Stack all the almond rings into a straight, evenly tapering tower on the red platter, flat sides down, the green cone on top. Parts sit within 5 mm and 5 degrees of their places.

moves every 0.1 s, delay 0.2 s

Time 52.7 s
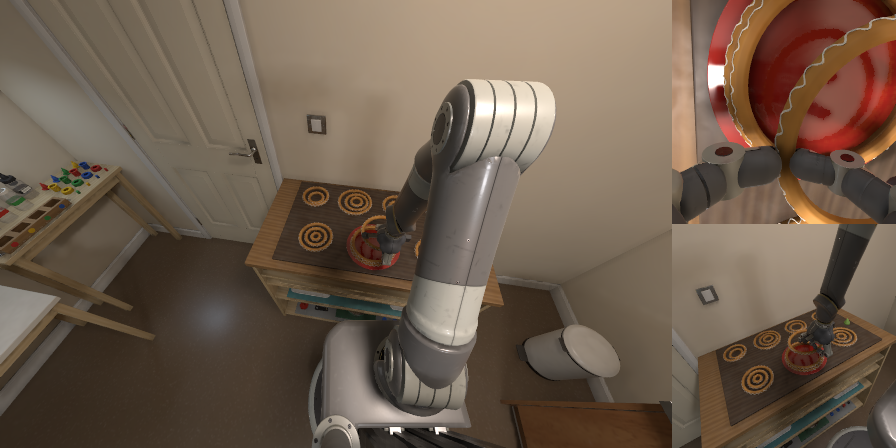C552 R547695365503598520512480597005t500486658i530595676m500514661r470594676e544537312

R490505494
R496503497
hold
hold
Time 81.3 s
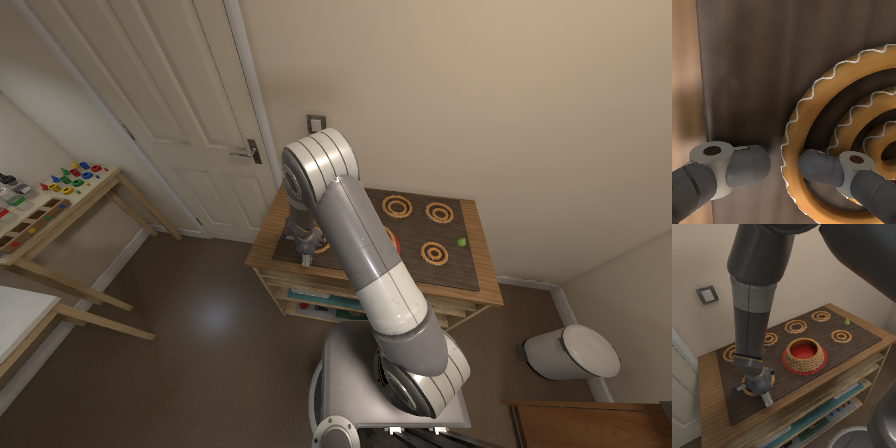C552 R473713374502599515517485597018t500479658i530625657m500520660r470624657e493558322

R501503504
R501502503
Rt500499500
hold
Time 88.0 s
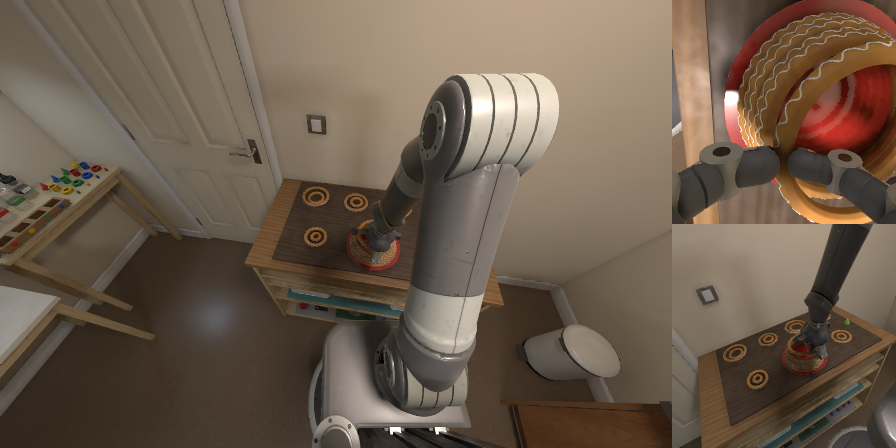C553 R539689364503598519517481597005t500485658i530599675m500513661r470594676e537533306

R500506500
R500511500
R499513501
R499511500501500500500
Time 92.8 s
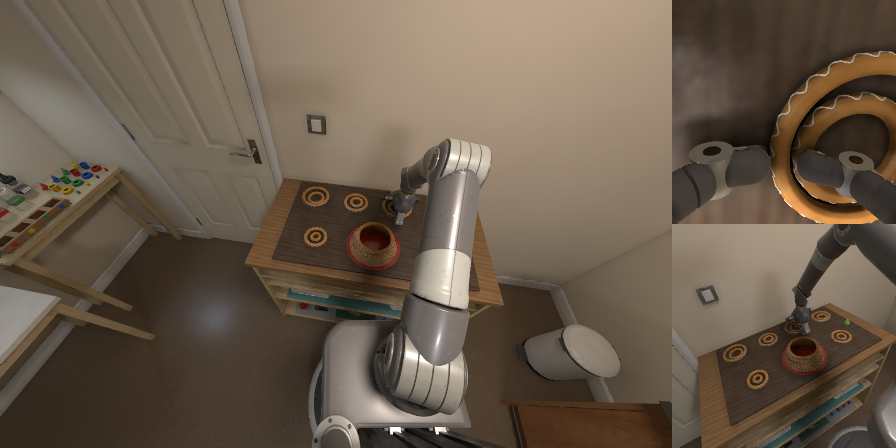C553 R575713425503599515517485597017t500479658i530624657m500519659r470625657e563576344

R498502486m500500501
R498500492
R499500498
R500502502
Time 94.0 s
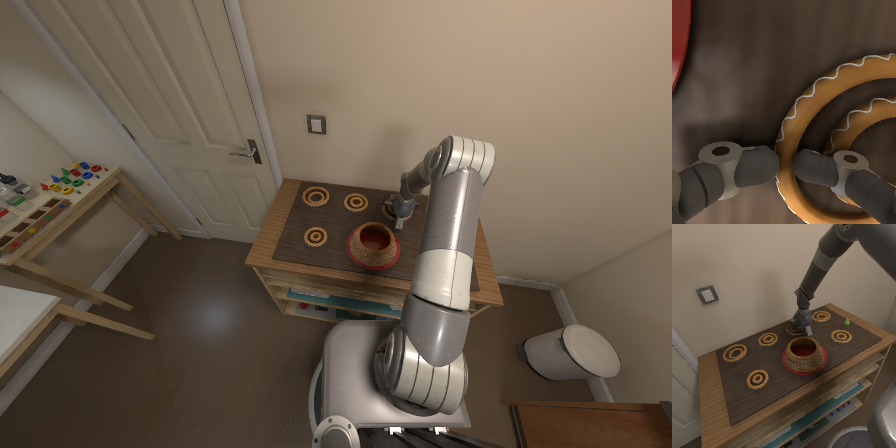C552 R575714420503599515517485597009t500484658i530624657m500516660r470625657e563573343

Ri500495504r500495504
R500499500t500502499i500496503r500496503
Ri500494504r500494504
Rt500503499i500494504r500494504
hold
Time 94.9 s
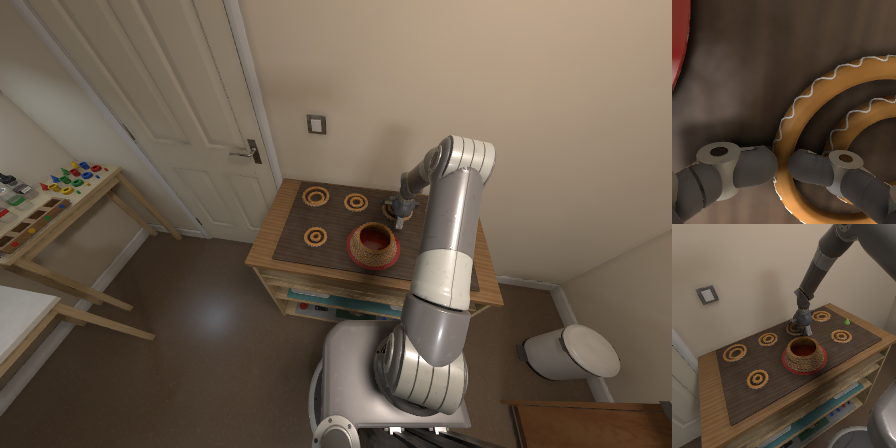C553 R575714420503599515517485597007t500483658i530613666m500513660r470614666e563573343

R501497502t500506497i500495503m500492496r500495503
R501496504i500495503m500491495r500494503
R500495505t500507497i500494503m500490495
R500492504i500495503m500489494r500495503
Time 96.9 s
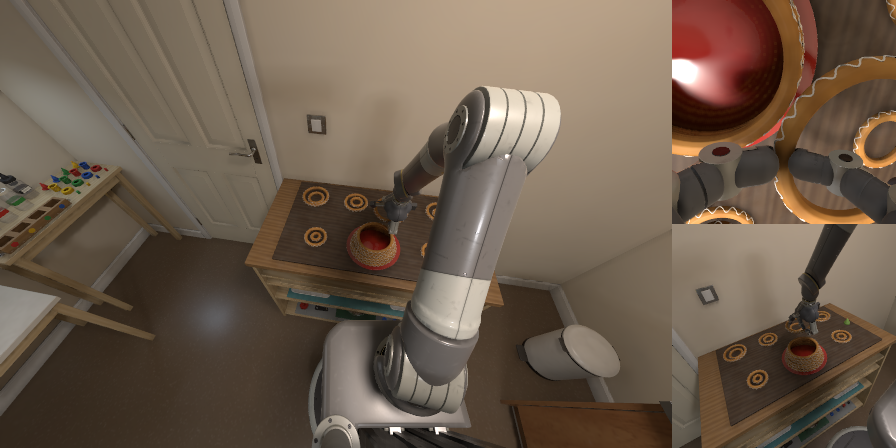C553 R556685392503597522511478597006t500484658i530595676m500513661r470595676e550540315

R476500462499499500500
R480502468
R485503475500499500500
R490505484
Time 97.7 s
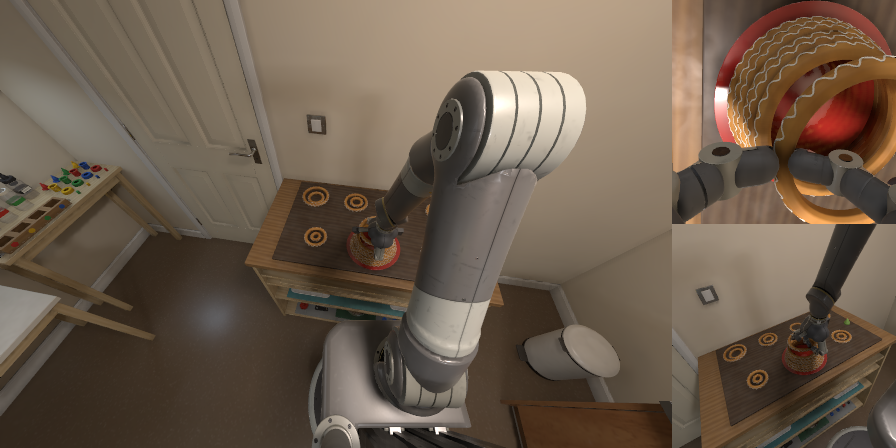C552 R540686366502597522509478597006t500484658i530595676m500513661r470595676e540532303

hold
R500506499
R499511499
R499513499
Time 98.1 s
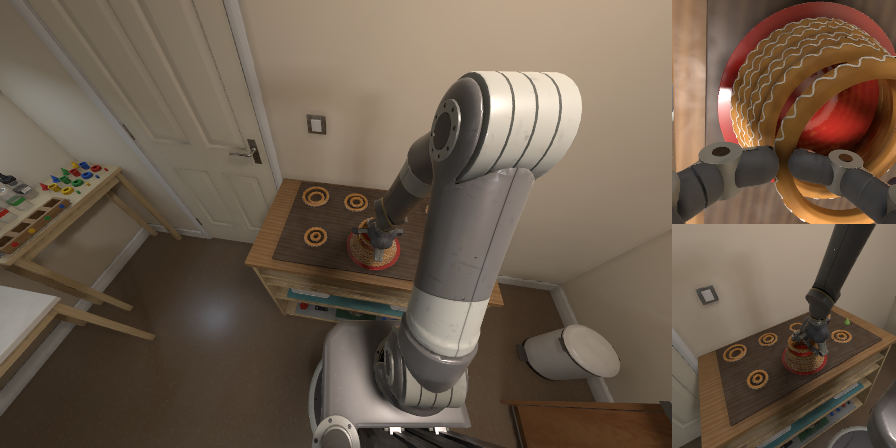C553 R539686366502598521509479597006t500484658i530595676m500513661r470595676e540532303

R500511500
R500508500
R500506500t500505497i500499500m500489493
Rt500502499i500499500m500496498
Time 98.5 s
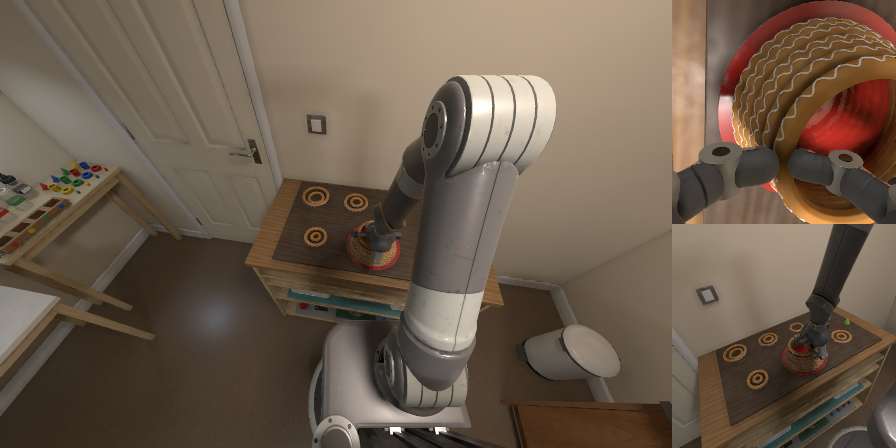C553 R539691365502598521509479597006t500484658i530595676m500513661r470595676e539535308

R500500500t500499500i500501500m500501500
Rt500498500i500501500m500502500
Rt500496500m500504500
Rt500495500m500505500
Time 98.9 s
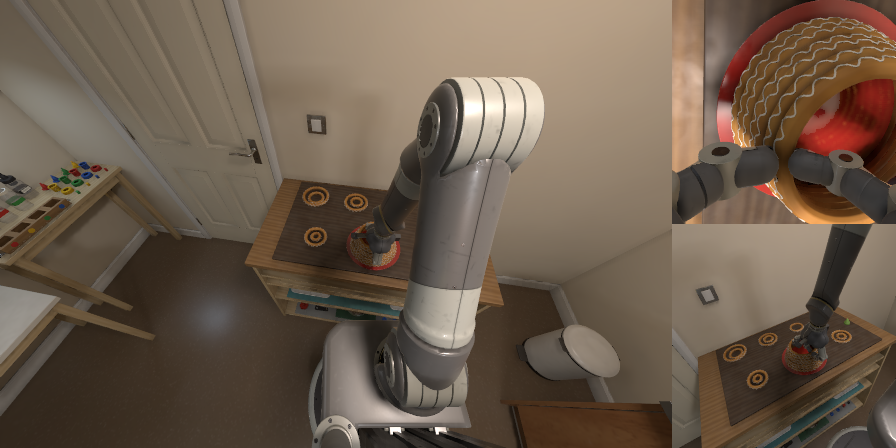C553 R539693365502598521509479597007t500484658i530595676m500513661r470595676e538535310

Ri500514493m500505500r500513493
Ri500520489m500503499r500517491
R500498500i500519488r500521488
R500495500i500513491r500513491
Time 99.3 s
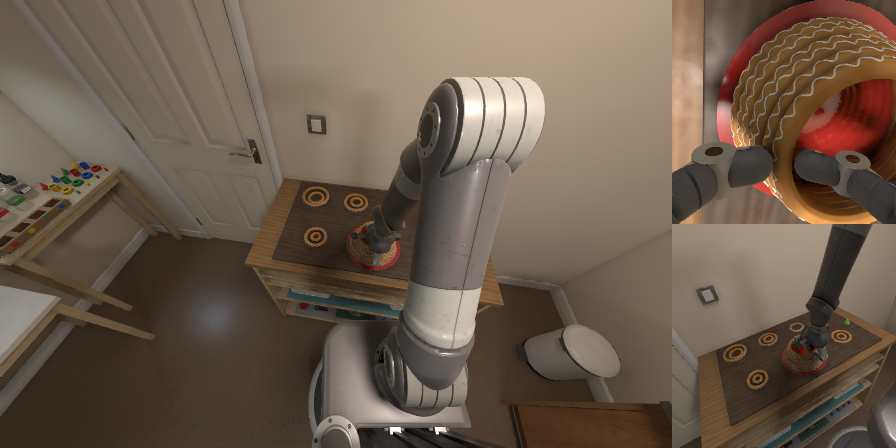C553 R539693365502598521508478597016t500479658i530599674m500518661r470598674e538535310

R500492499i500510492r500512491
R500489499i500507494
R497486503i500504496r500506495
R494484508
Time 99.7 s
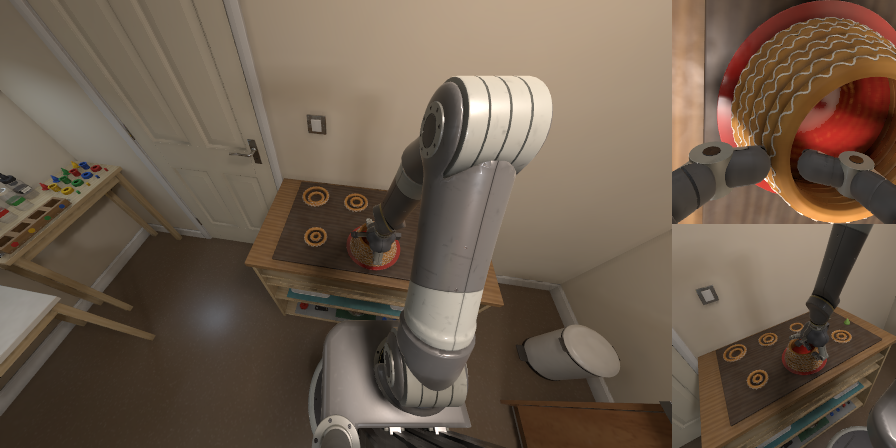C553 R539691365502598521509478597018t500479658i530620661m500520660r470619662e538534308

R487486516500499500500
R480490525i500501499
R474495532
R470499536499499500500
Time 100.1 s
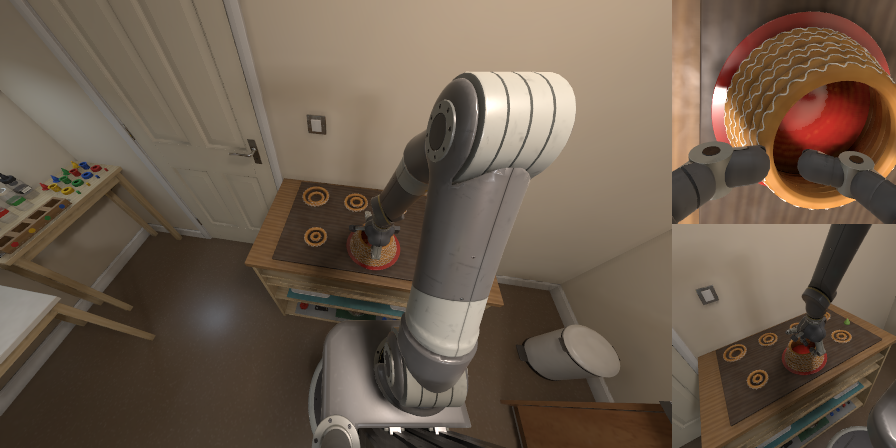C552 R536684369502598522508478597018t500478658i530624657m500520660r470624657e538532304

R469502538e490515524
R469504538500499500500
R469506538499498500500
R468507538
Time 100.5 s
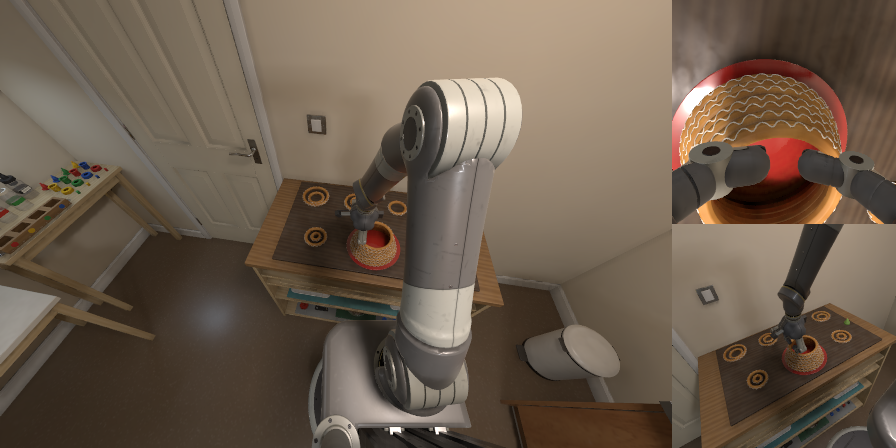C552 R524684385502598520507480598018t500478658i530624657m500520660r470625657e533537312

R469508538499499501500
R469508538499498501500
R469509538
R469510537500498500500
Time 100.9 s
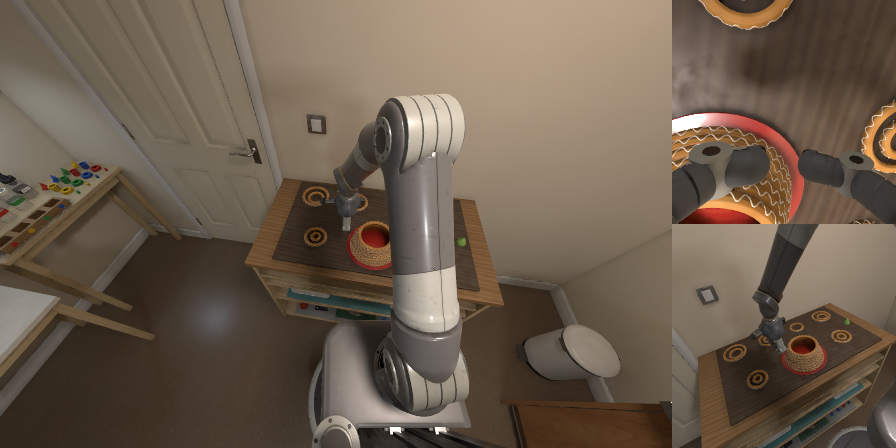C553 R510687401501598518505482598018t500478658i530624657m500520660r470625657e527546324

R469511537499498500500
R470511538
R470512538500499501500
R470512537
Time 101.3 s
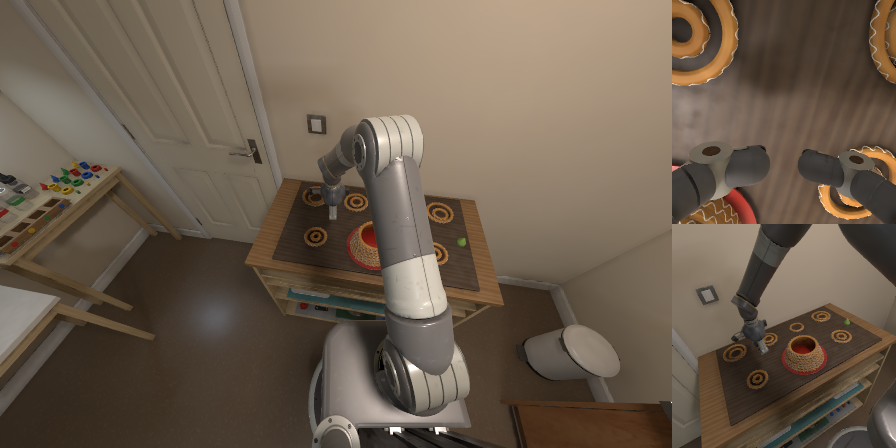C552 R496691418501599515502485599018t500478658i530624657m500520660r470625657e520560336

R471512535501499500500
R473512534501499500500
R477512529
R482512524501499500500
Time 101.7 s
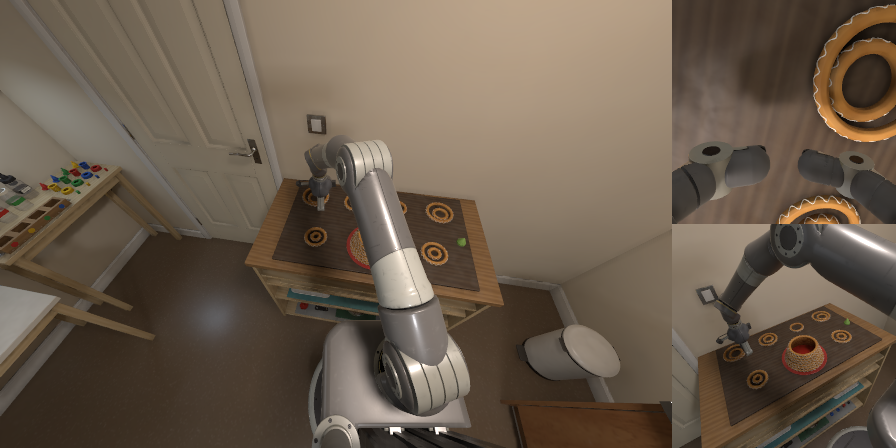C553 R483697435500599514501486599018t500478658i530624657m500520660r470625657e513578345

R488510515
R494509508
R498505504
hold
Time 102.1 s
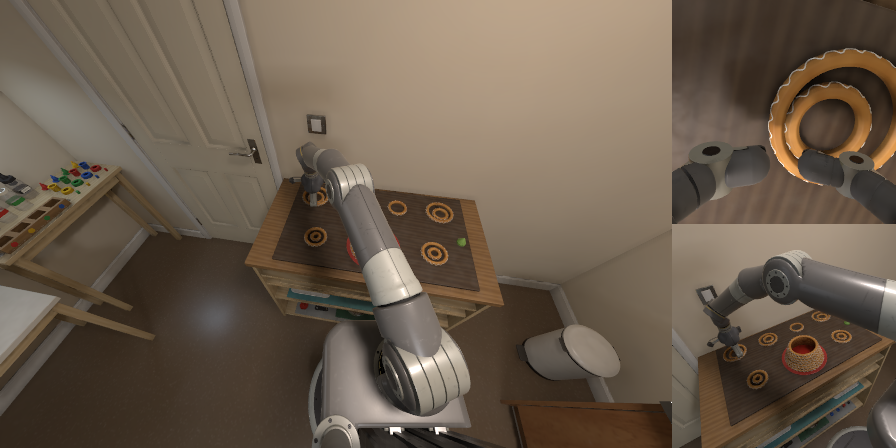C553 R474702445501599514500486599018t500478658i530624657m500520660r470625657e508596350

R500500500
hold
R500500500
R500506499
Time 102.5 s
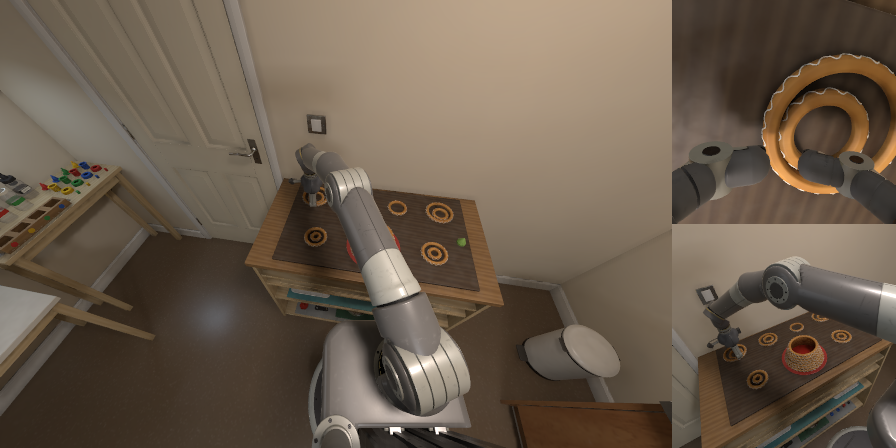C553 R474704446500599515500485599018t500478658i530624657m500520660r470625657e507598350

R501515498
R501519498
R500517499
R500512499
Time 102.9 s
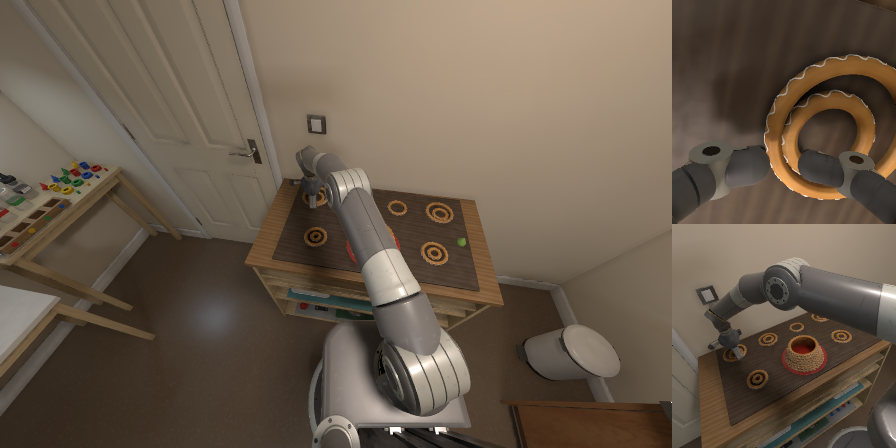C552 R474707445500599515500485599018t500478658i530624657m500520660r470625657e507599351

R500508498
R500504493
R500503486
R500503482
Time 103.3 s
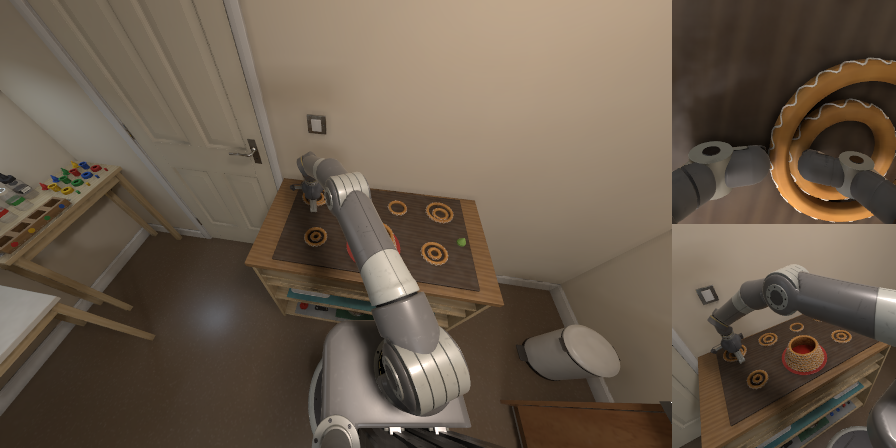C553 R474712445500599515500485599018t500478658i530624657m500520659r470625657e507602351

R500502483m500499501
R500501489m500499501
hold
R501502501
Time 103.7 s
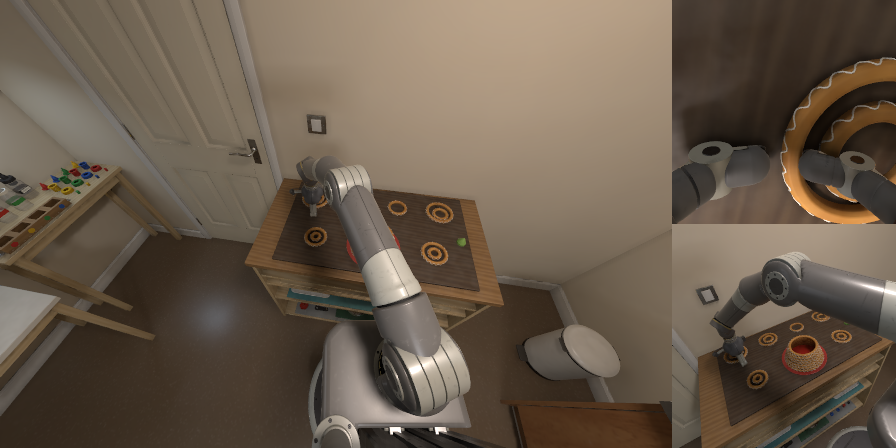C553 R474713439500599515500485599019t500478658i530624657m500520660r470625657e507595350

R500503504t500502500m500498500
R500503503t500505500m500494500
R500502502
Rm500495500
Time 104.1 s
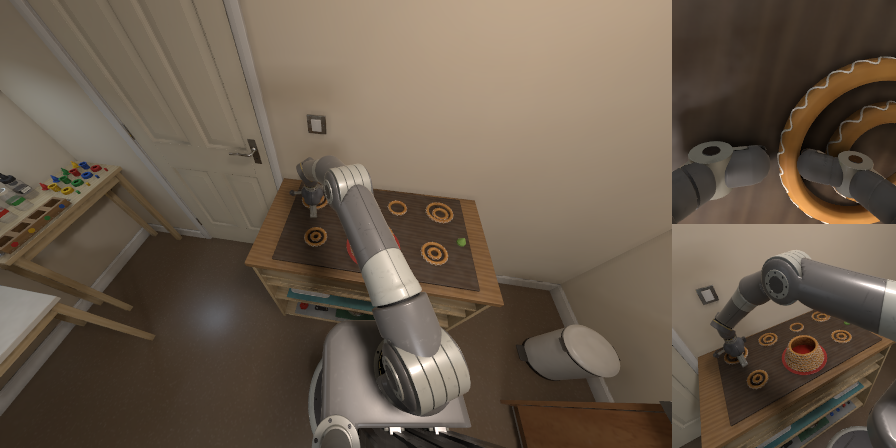C553 R474714438500599515500485599017t500479658i530624657m500519661r470625657e507595350

R501501501t500503501m500501500
Rt500499500m500499499
Rt500501499i500497503m500494497r500497503
R500501500i500495504r500494505
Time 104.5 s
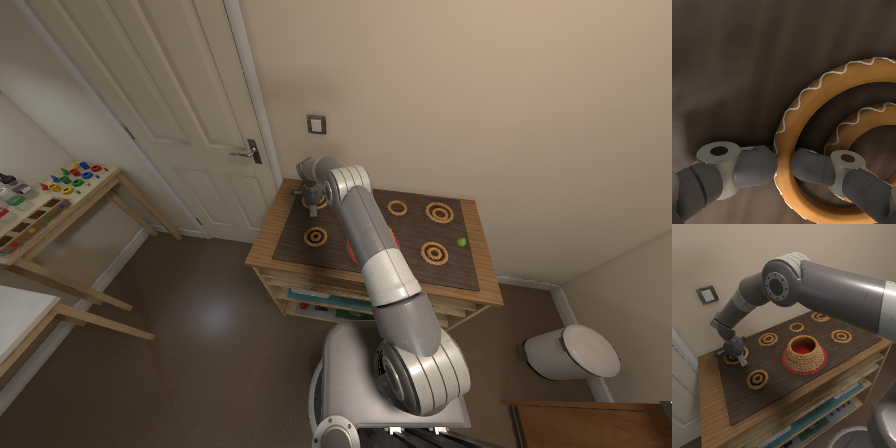C552 R474714439500599515500485599008t500483658i530624657m500515661r470625657e507596350

R500500500i500493505r500493506
R500499500t500502499i500493506r500494505
Rr500494505
R500500501i500496504r500496503
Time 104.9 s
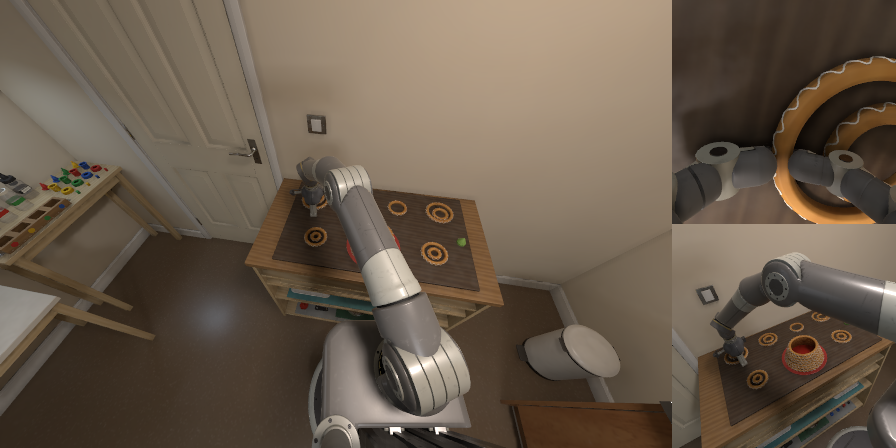C552 R474714439500599515500485599007t500483657i530618662m500513660r470619662e507596350

hold
Ri500500499
Ri500503498r500499501
hold
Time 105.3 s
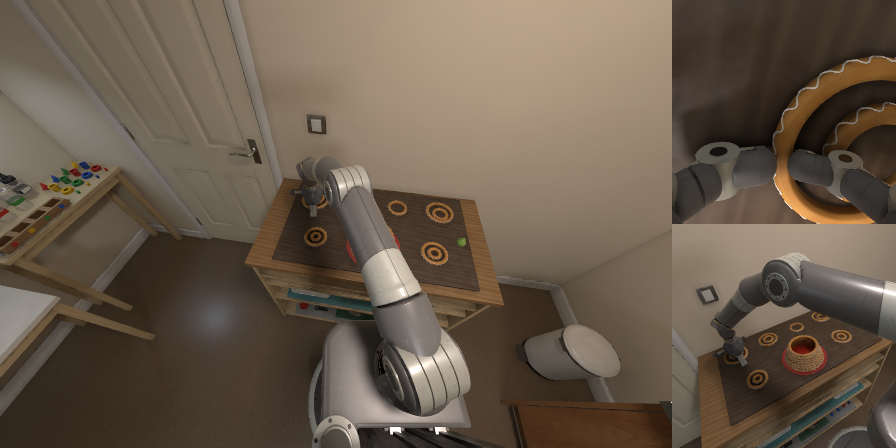C553 R474714439500599515500485599007t500483657i530615666m500513660r470614666e507596350

R500499501
R500497502m500496499r500501499
R500495504
R500494505t500503498m500495498r500501499
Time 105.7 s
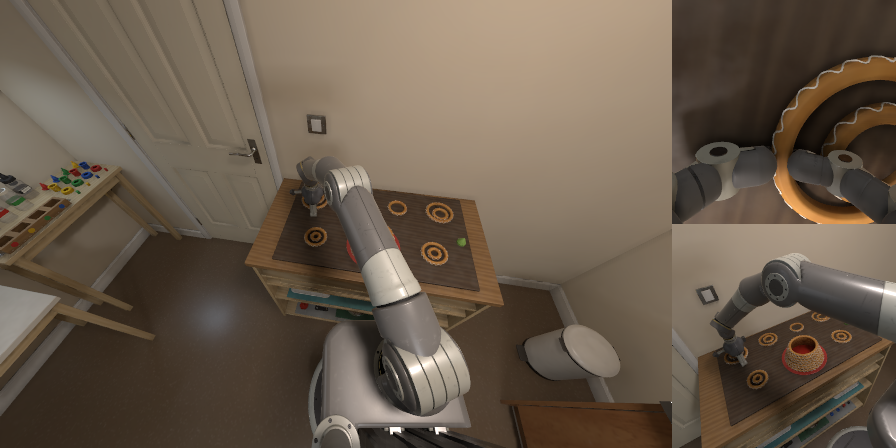C553 R474714439500599515500485599007t500483657i530615665m500512660r470613666e507596350

R501493504t500504498i500501499m500494497r500498501
R500491502t500505498i500499500m500493497r500496503
R500488500i500499501m500492496r500494504
R500486499t500505498m500491495r500494504
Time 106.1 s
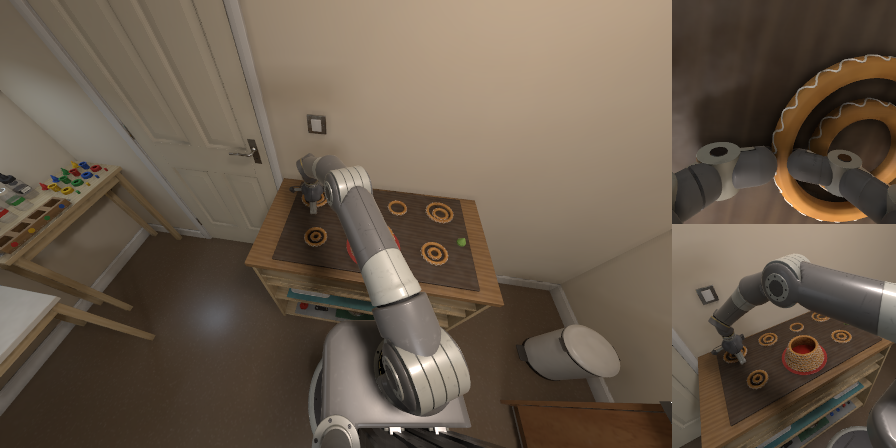C553 R474711441500599515500485599006t500483657i530615666m500512660r470613666e507597350

R504485496t500506497i500501499m500489494
R510487489501500500500i500499500r500495503
R517487481503500501500t500507497i500498501m500488493r500495503
R524486474504500500500m500487492r500495503
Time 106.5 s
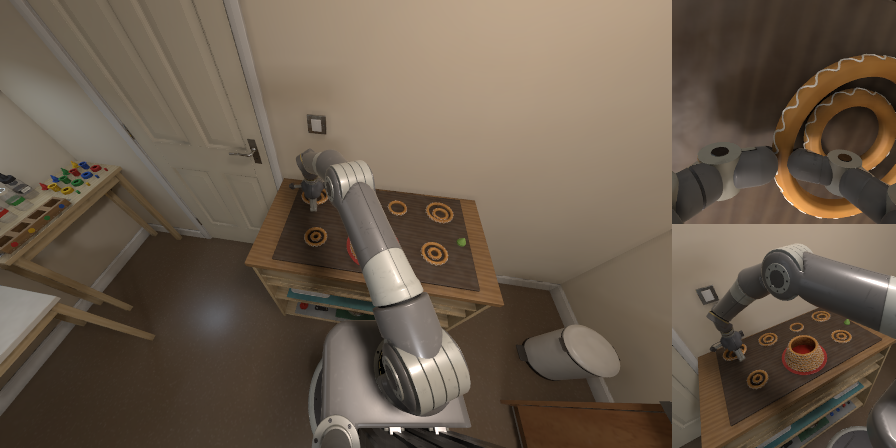C553 R475705440500599515500485599006t500484657i530611668m500513661r470607670e508592349

R529485469504500500500t500507496i500502499r500496502
R532484465
R535483462501500500500i500503498r500497501
R536483462r500496502
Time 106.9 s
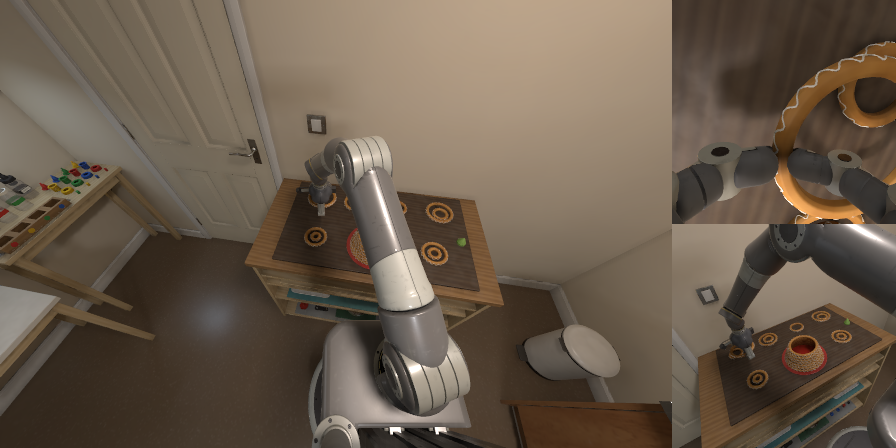C553 R486699428500598521500479598006t500484658i530606672m500513661r470601674e513572342

R535483462
R535483463r500496502
R535483462
R535483462
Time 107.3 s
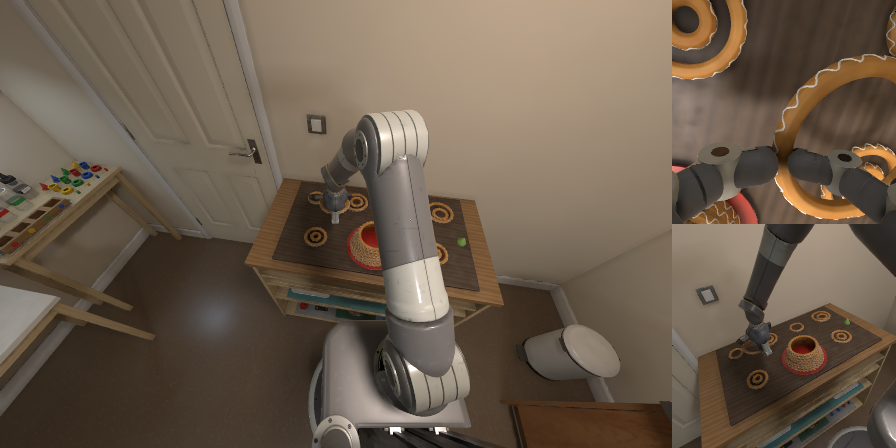C553 R501691411499597523499477597006t500484657i530606672m500513661r470597676e521555331

R535484463
R535485463
R535486462
R536487461
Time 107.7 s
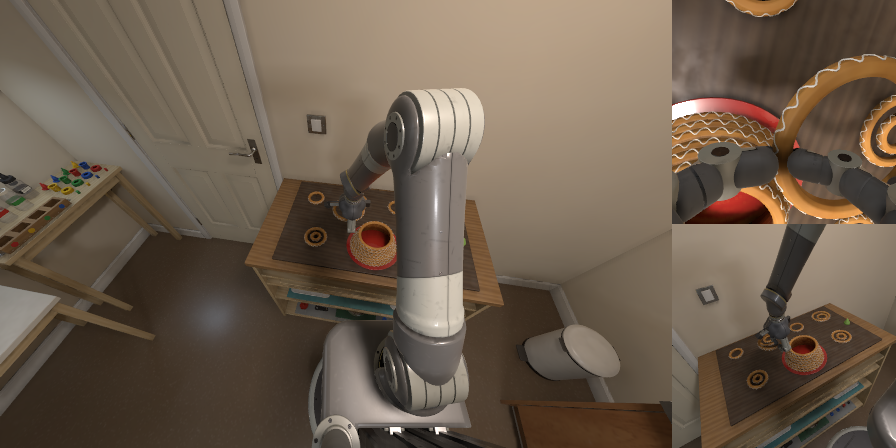C553 R517684394499597523499477597006t500484657i530606672m500513661r470595676e530542319

R536490462
R534495464
R530501468
R524506474
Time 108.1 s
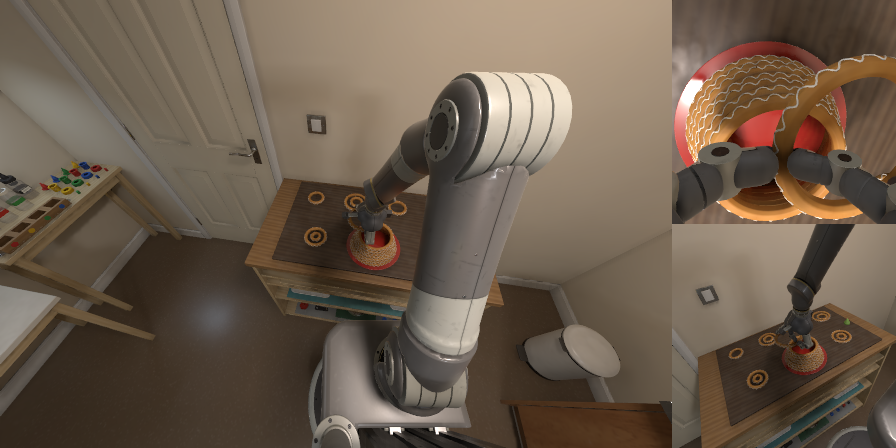C552 R532679377499597522500478597006t500484657i530606672m500513661r470595676e539533305

R516510483
R508512492
R503509497
hold
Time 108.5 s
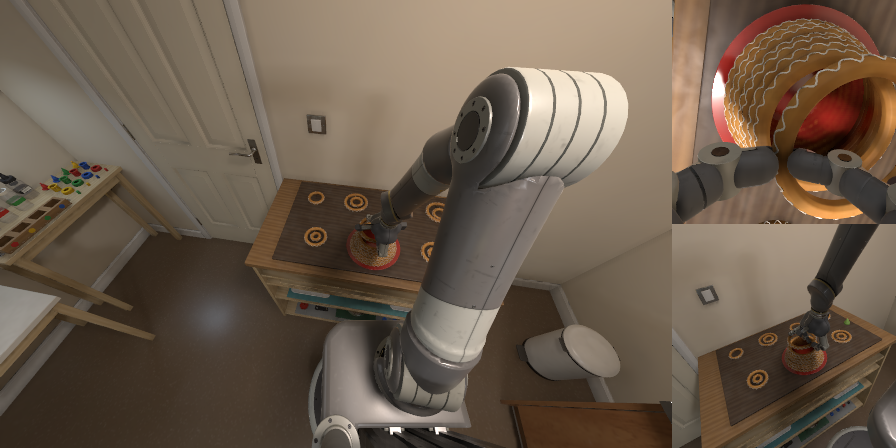C552 R541682367499598522499478598006t500484657i530606672m500513661r470595676e544530299

hold
hold
R501501500
R501506500
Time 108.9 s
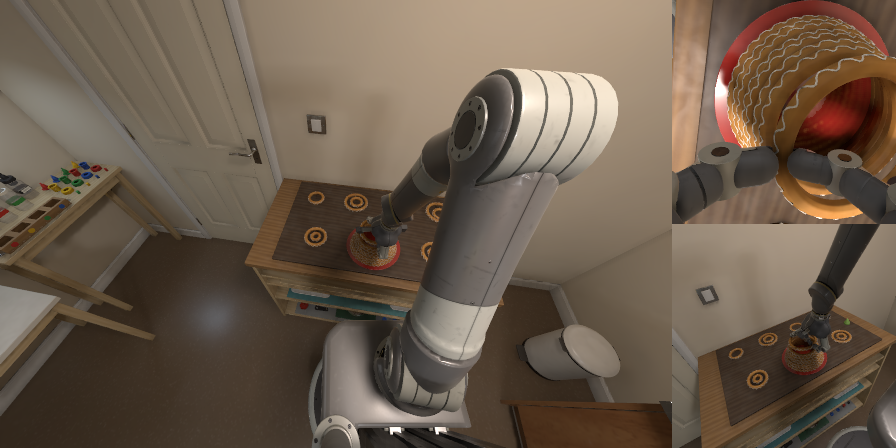C552 R542683367500598522500478598006t500484657i530606672m500513661r470595676e544531301

R501511500
R500512500
R499510500
R500508499
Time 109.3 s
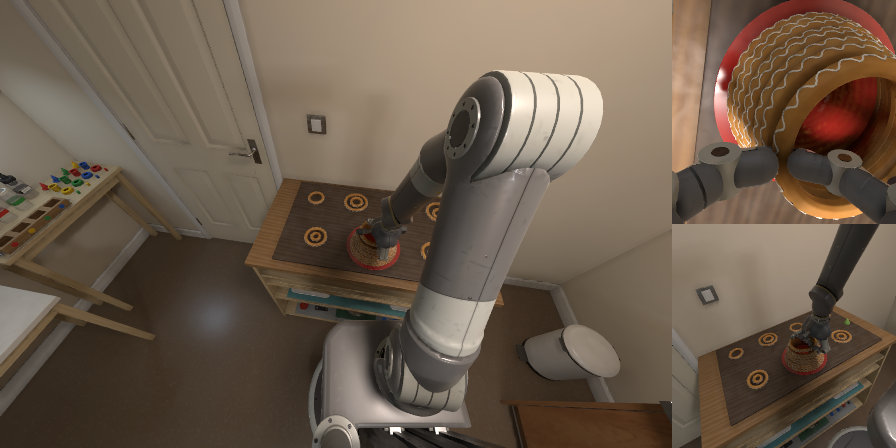C553 R542687367500598521500479598006t500484657i530606672m500513661r470595676e544532304

R501506500t500505497i500501499m500489494
Rt500502499i500501500m500496498
R500500500t500499500i500501500m500501500
Rt500498500m500502500
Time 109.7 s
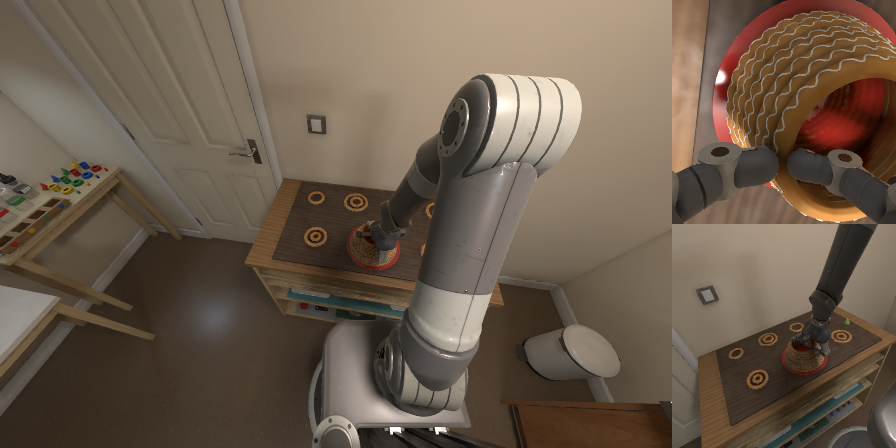C552 R542690367500598522500478598006t500484657i530605673m500512661r470595676e544534307

Rt500496500m500504500
Rt500495500m500505500
Ri500508494m500506500r500514492
Ri500515489r500522487
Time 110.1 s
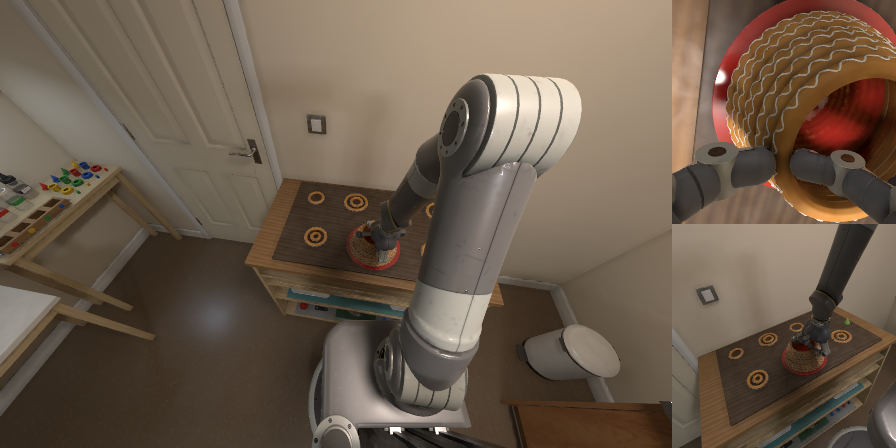C553 R542690367500598522500478598011t500481657i530605672m500515661r470595676e544534307

R500498500i500512491m500502499r500523485
R500495500r500515489
R500492500i500507494r500509493
R500489500i500508493r500505496
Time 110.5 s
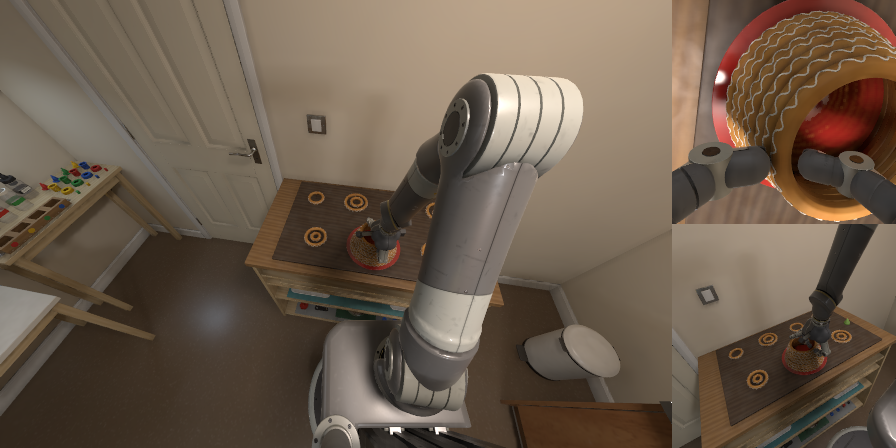C553 R542689367500598522500478598018t500478657i530616664m500520660r470617663e544534307

R504485502r500503498
R510483505
R520486512
R530491518r500501499
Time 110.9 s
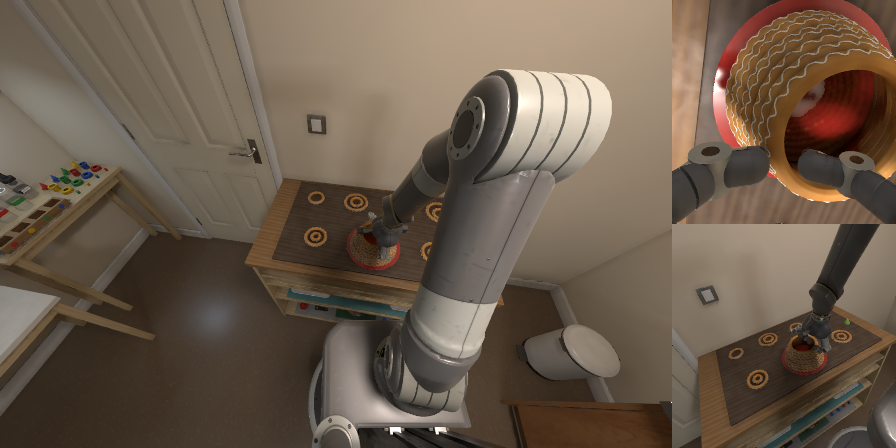C552 R543684367500598522499478598019t500478657i530624658m500520660r470624658e545532302

R539498523499500500500
R544504526
R545508526499500500500e531515519
R545510526
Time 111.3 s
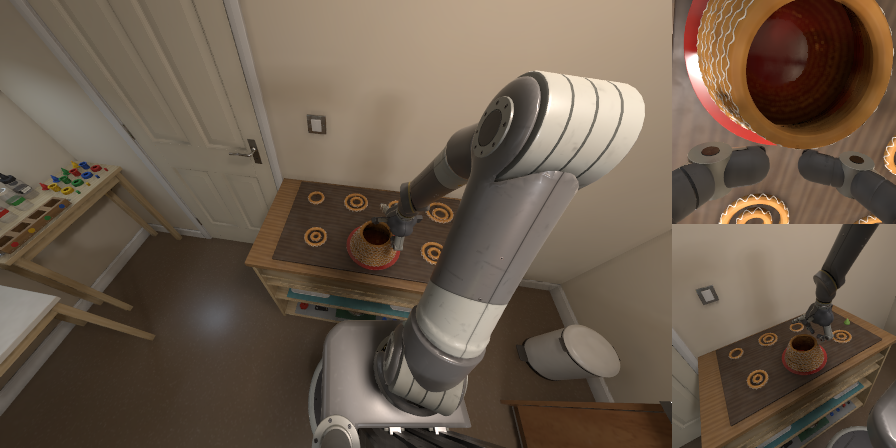C552 R558681376500598521499479598019t500478657i530624657m500520660r470625657e552532302

R545512526499500500500
R544513526
R544514526499500499500
R545514525499501499500
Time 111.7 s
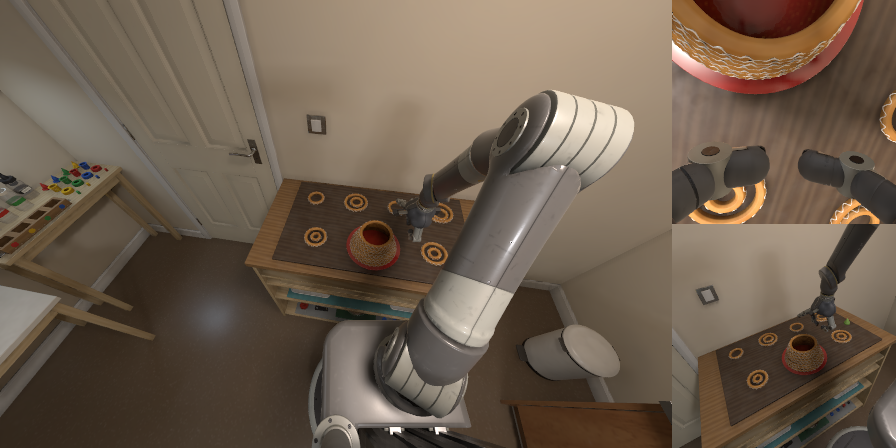C552 R578686387499598519499481598019t500478657i530624657m500520660r470625657e566541311

R544514526499501499500
R544515526499500499500
R543515526
R544514525500500500500
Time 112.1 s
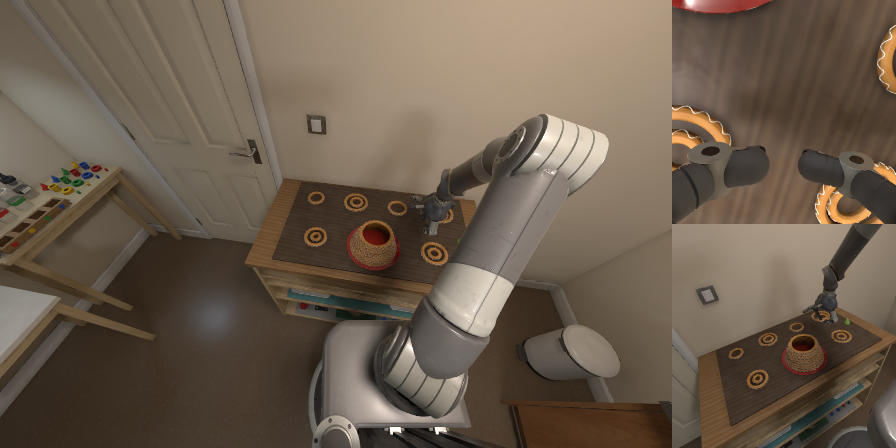C552 R597692398500599516500484599019t500478657i530624657m500520660r470625657e577552320

R543513525500500500500
R541513524
R536512521
R529510517
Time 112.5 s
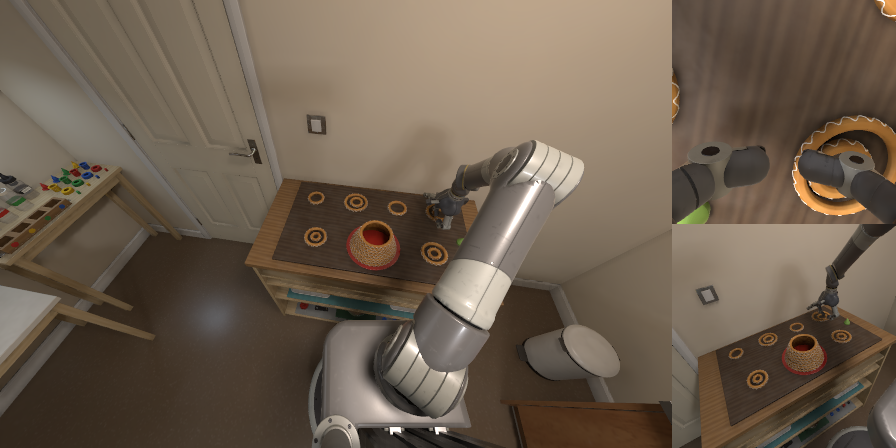C553 R617699409499599515500485599019t500478657i530624657m500520660r470625657e587567327

R520507512
R513506507
R507504504500500499500
R502502501
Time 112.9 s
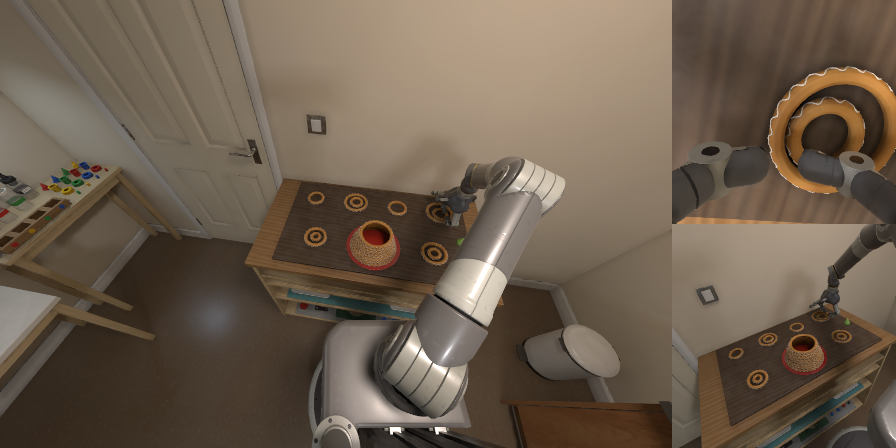C553 R628703416499599515500485599019t500478657i530624657m500520660r470625657e593580331

hold
hold
R500508500
R500517500
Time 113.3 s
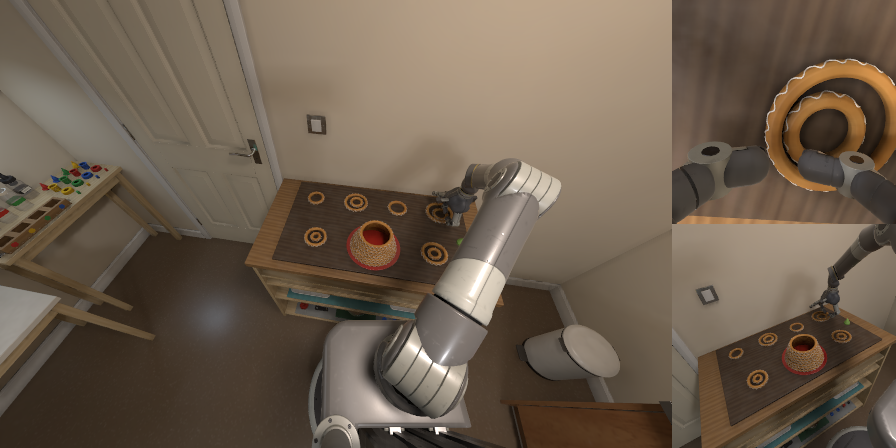C553 R630704417500599515500485599019t500478657i530624657m500520660r470625657e593582332

R500519500
R500515500
R500511499
R500507497
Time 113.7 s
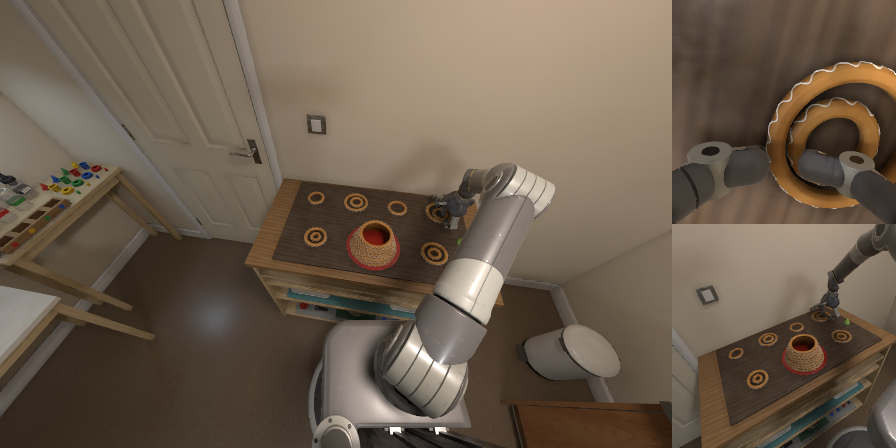C553 R630710416500599514500486599019t500478657i530625657m500520660r470625657e594586333

R500504491
R500503484m500500501
R500502483m500500502
R500502485
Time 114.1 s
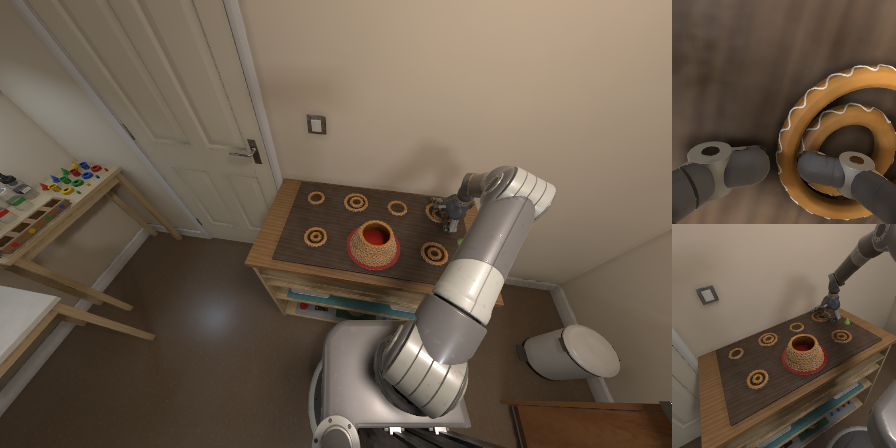C552 R630713414500599515499485599019t500478657i530625657m500520659r470625657e595586333

R500500492
hold
R500502502
R500503504t500504500m500495499
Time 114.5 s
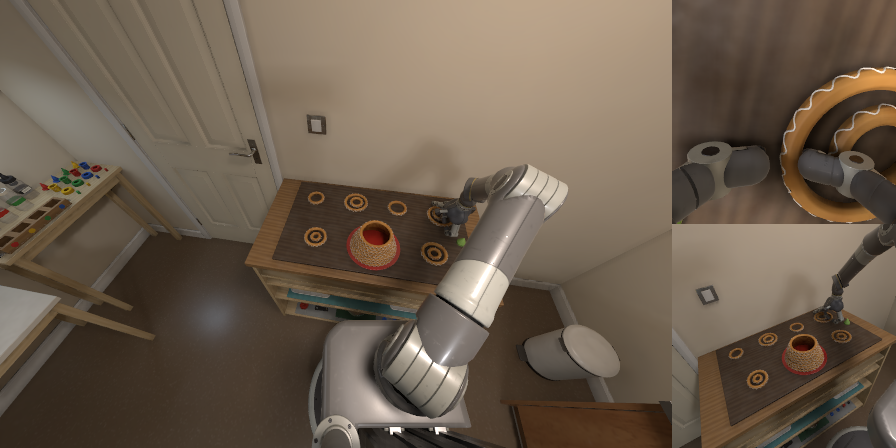C552 R630713409500599515500485599019t500478657i530625657m500520661r470625657e596583330

R500502503t500505500m500494499
R500501502t500504501
Rt500503501m500495500
Rt500503501m500495500
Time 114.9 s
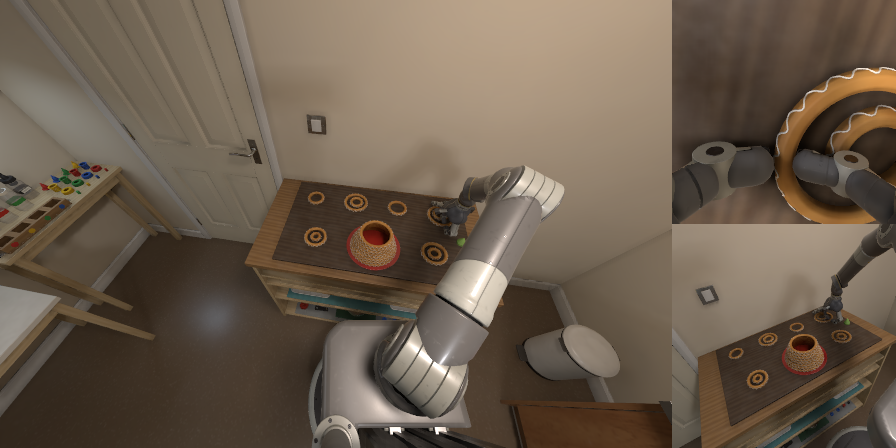C552 R630714410500599515500485599011t500482657i530625657m500515660r470625657e596584331

Rt500499500m500500499
Rt500501499i500497502m500496497r500497502
Ri500493506r500494505
R500500500t500502499m500495498r500493506
Ri500494505r500494505
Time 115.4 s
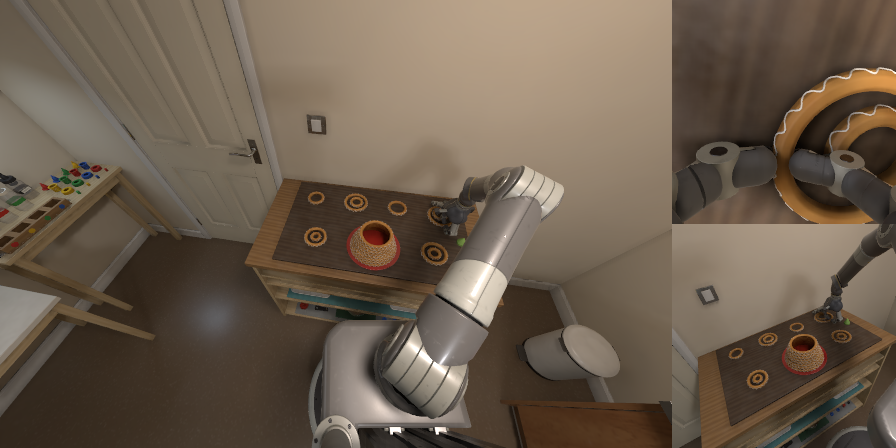C552 R630714410500599515500485599008t500483657i530624658m500513660r470624658e596584331

R499499501i500494505r500493505
Ri500495504
Rt500503499i500496503m500495498
Ri500498501r500497502
